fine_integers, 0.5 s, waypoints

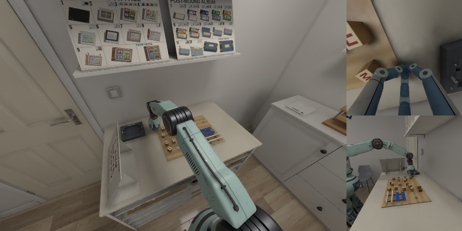R 697 65 17, 11 2 -99, 75 65 9, 0, tips 0 -3 145, 5 5 147, -5 5 148. Base. Camera 47 178 722, 70 -29 -65, -39 -92 0
69727,6518,1688,12736,27748,969,0,0,-337,14465,480,476,14731,-519,453,14752,0,0,0

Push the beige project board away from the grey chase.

66734,2009,1576,12719,27752,852,2721,0,1032,13496,-1971,-1011,12732,1934,-1034,12752,-24,-2,-3
